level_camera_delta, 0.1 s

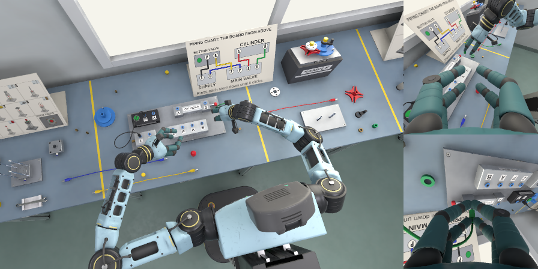R 78 1165 435, -43 85 30, -87 -29 -40, 0, tips 19 -4 131, 19 7 132, -19 11 132, -19 -6 131. L -97 1013 276, 63 56 53, 64 0 -77, 18, tips 19 17 131, 19 -17 131, -19 -17 131, -19 17 131. Base. Camera 1302, 0 96 28, 100 0 0

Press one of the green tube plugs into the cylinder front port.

R479492536512475479500t500509496i500486494m500486493r500512494 L500500500500500500499t500500500i500500500m500500500r500500500 B500500500
